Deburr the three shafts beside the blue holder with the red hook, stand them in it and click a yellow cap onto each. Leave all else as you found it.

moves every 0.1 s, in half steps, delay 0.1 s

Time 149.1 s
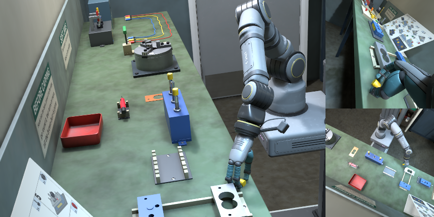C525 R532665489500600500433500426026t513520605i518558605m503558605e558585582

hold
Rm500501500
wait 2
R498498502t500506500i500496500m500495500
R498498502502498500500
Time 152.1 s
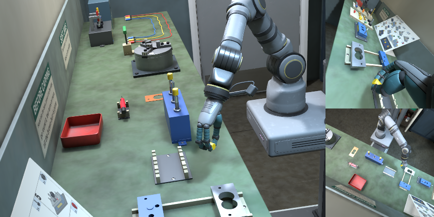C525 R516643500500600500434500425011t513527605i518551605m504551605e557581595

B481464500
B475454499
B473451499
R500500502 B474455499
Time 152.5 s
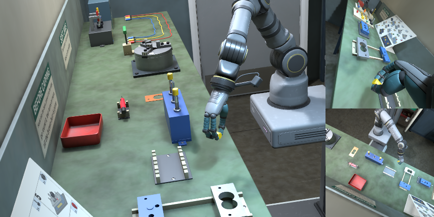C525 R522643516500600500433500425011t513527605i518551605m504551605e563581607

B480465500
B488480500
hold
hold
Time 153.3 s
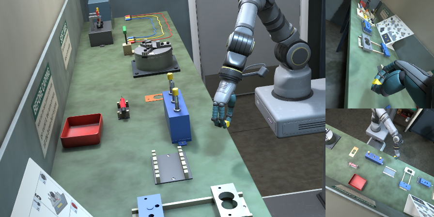C525 R528643528500600500433500425011t513527605i518551605m504551605e570581622

hold
R492484516482508497500
R483468529462514495500
R475450547438524490500
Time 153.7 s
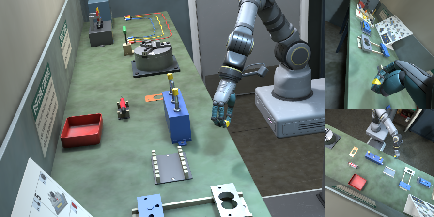C525 R528642529501600496432498427011t513528604i518552605m504551605e570581623

R470440555424528488500
R466438559418532487500
R464440561416536487500
R460444567418540489500
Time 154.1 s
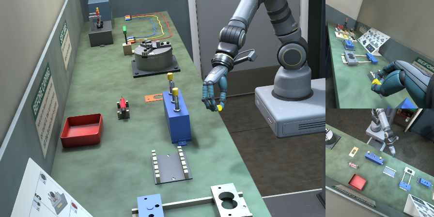C525 R523632536504589455421475444011t513527604i518552605m504551605e580575635

R458448571418544489500
R458454573420548491500e529496543
R458460573422554494500e525496523
R456470575428562494500
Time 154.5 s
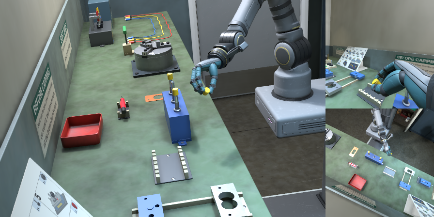C525 R517623545492560421409463481011t513528604i518552605m504551605e586573645

R454480579434568494500
R453490581440572494500
R451496581442576494500
R452498579444578494500
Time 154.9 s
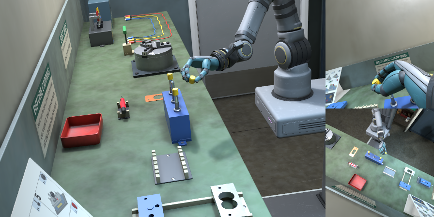C525 R508619558461529412410468529011t513528604i518552605m504551605e590572643

R454496577446578494500e562504370
R456494571450574494500e560516374
R458498563452568494500e546524387
R467512547462552495500e531530399
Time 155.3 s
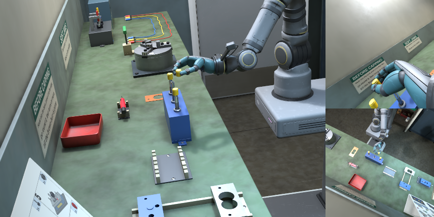C525 R499618571427507432431487571011t513528604i518552605m504551605e598572625

R477528531474536495500
R488528516486520498500
R494518508
hold
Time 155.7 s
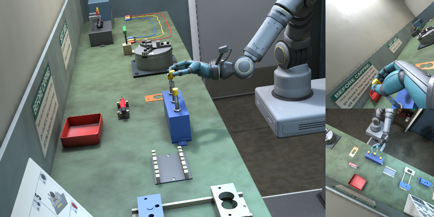C525 R495622577415500447447500585011t513528604i518552605m504551605e603577610

R498500502
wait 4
R498500500
hold
hold
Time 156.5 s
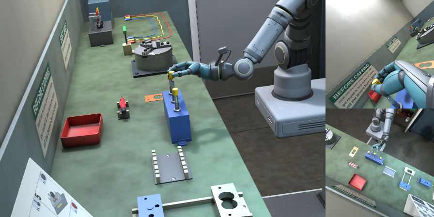C525 R495622577415500448448500585011t513527604i518552605m504551605e603578608

hold
R502504500502500498500
R504508500504500496500
R504510500
R502512502
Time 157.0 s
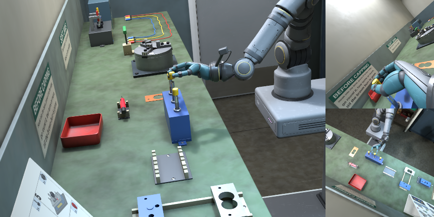C525 R495623576415501448448500585011t513527604i518552605m504551605e603578608

R500512502
R498512502
R498510502
R498510502
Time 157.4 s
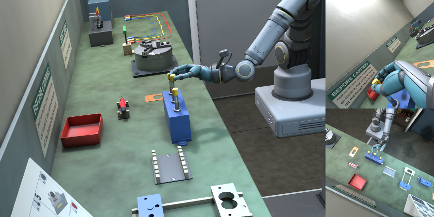C525 R496625576415502448448499585011t513527604i518552605m504551605e603578607

hold
hold
hold
R498500502
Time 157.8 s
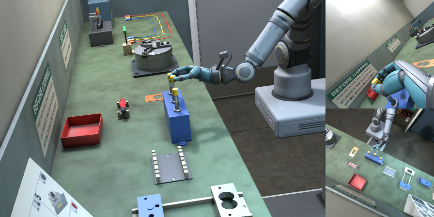C525 R496626576415502448448499585011t514528604i518552605m504551605e603579606

R498498500500498498500
R496496500t500516494
hold
R496500502
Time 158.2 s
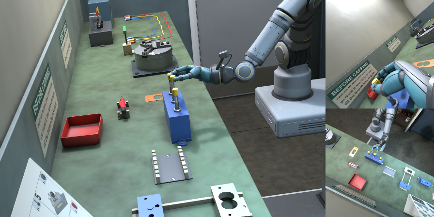C525 R496626576415502447447499585011t514528604i518552605m504551605e603579606

R496504502
R498508502
R498510502
R498510502
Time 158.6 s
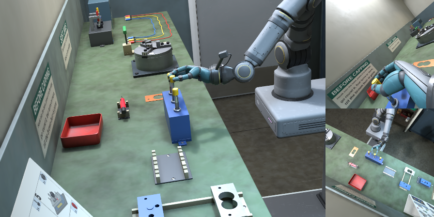C525 R495626576415502447447499585011t514528604i518552605m504552605e603579606

hold
hold
hold
hold
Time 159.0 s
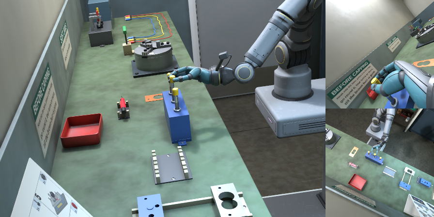C525 R495626576415502447447499585011t515528604i518551605m504552605e603579605

R498500502t498516494
R498496502
R498494502502500492500
R496494502503500484500
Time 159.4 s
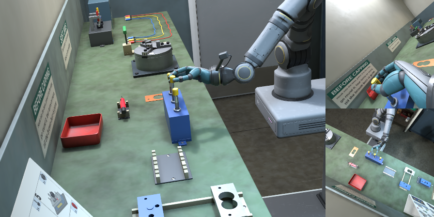C525 R495626576415502447447499585011t514528604i518551605m503552606e603579605

hold
R496498502500500490500
R498498500
hold
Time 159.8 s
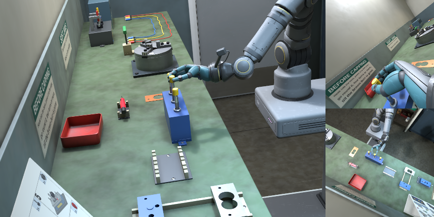C525 R495626576415509447447502585011t513528604i518551605m503552606e603577609

hold
hold
R498498502494500498500
R498498504490500498500
R498500504
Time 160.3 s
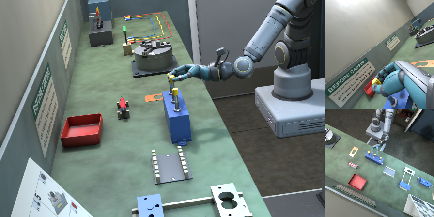C525 R495626576416509447447503585011t512528604i518551605m503552606e603577610

R498502504
R498506502
R498506502
hold
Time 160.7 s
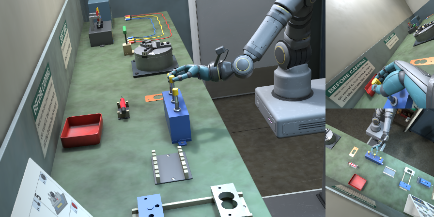C525 R495626576416508447447506585011t512528604i518551605m503552606e602577610

hold
hold
R500504500498500498500t501516495m500492497
R500508500
R500512500
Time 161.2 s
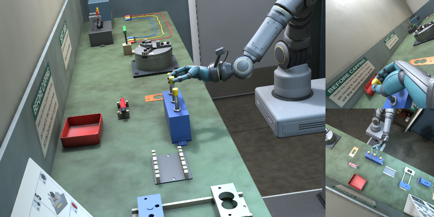C525 R495627576416508447447507585011t512528604i518551605m503552606e603577609

R498512502
hold
hold
hold
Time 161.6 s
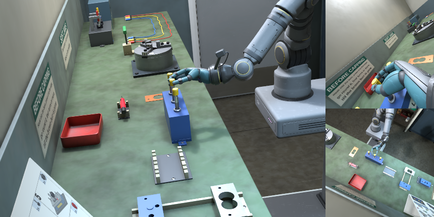C525 R495629576416508447447507585011t513527605i518551605m503552606e603578608

hold
Rt501508498i500495499m500496499
Rt500501500i500499500m500499500
Rt500499500i500501500m500501500
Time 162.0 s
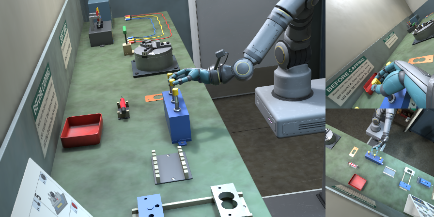C525 R495629576416508447447507585012t513527605i518551605m503552606e603578608

Rt500499500i500502500m500502500
Rt500499500i500502500m500502500
Rt500498500i500503500m500503500
Rt500494499i500506499m500506499
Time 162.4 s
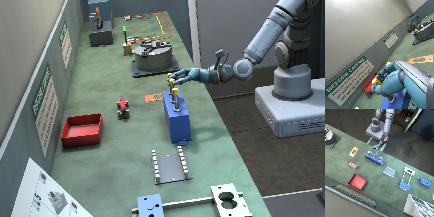C525 R495629576416508447447507585016t513525605i518553606m503554606e603578608

Ri500505499m501505499
Ri500503500m501503499
hold
hold
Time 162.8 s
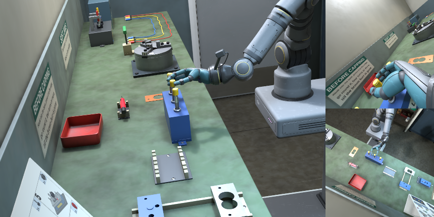C525 R495629576416508447447507585027t513520604i518558605m503560605e603578608

hold
R500488502506498496500e493486528
R502468504514492490500
R502454506529484483500
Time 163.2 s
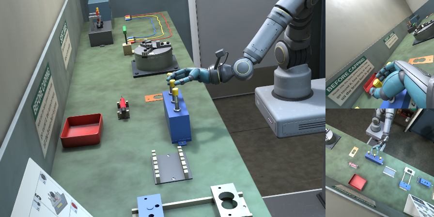C525 R495628576416510447447507585027t513519604i518559605m504560605e602577608

R500456506543476473500
R496468504553468468500
R492476502561464462500e431498652
R490480502563462460500e448508612
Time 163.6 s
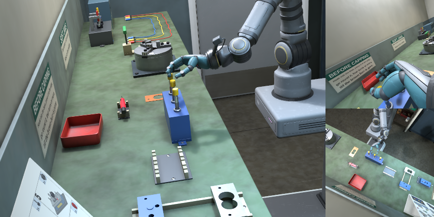C525 R495622576427535441436496577027t513519604i518559605m504560605e595571631

R490482500565460460500
R490484496565460460500
R490486494567460460500
R490486492567460460500
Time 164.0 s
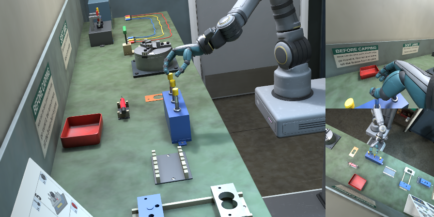C525 R494620576451570448420487558027t513519604i518559605m504560605e588573646

R490490494567460460500e436520496
R492496492565460460500
R492504492563462460500
R494510492559464462500
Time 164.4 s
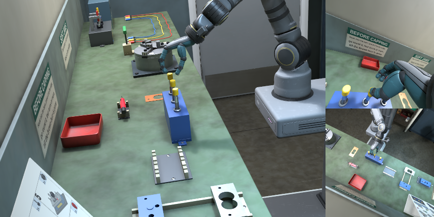C525 R494619576479594472407489534027t513519604i518559605m504560605e579575645

R494514494553470468500
R496514496539476475500
R498508498522486487500
R500504500510494494500
